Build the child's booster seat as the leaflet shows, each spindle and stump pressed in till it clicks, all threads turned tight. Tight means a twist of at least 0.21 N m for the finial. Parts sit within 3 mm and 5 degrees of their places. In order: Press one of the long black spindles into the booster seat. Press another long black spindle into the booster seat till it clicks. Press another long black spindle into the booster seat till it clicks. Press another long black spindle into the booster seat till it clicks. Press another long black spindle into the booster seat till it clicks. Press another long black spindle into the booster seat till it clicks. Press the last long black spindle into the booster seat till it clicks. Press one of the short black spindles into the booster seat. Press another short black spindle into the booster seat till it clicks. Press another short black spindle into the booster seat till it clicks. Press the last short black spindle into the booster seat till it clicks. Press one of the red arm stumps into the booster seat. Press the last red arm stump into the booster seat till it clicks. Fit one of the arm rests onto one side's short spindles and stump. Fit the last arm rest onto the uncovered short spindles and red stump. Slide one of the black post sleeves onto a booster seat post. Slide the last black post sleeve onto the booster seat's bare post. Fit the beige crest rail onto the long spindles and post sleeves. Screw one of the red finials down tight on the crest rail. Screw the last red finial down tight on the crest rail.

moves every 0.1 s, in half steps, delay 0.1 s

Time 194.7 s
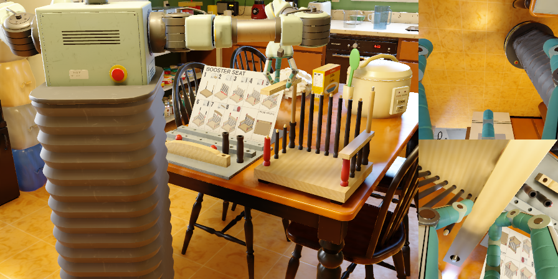C521 R551600628504600492420508559024t500471647i506514640m494514640e561545563 L356564691500600500600500497142t500582647i571459647m429459647e307518641

R498504501486500512500
R500504503480500514500
R500502503479500515500
hold
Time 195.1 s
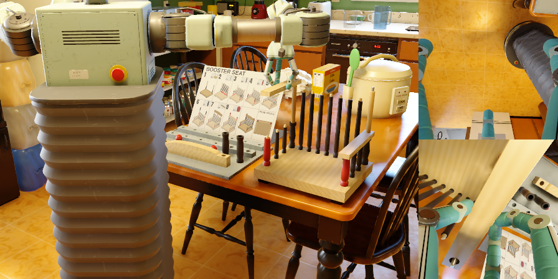C521 R551601629500599486419508559024t500471647i506514640m494514640e562546567 L356564691500600500600500497142t500582647i571459647m429459647e307518641

hold
hold
hold
R496512498
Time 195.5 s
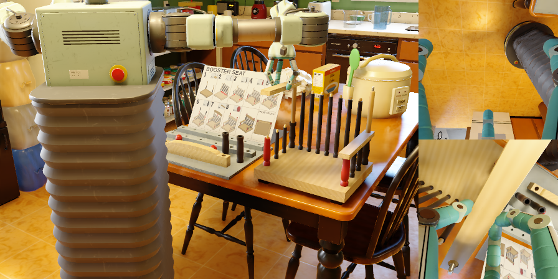C521 R552602629495598480419508558024t500471647i506514640m494514640e562546570 L356564691500600500600500497142t500582647i571459647m429459647e307518641

R496530498
R496552498498500501500
R497564497
R497570497m512479487
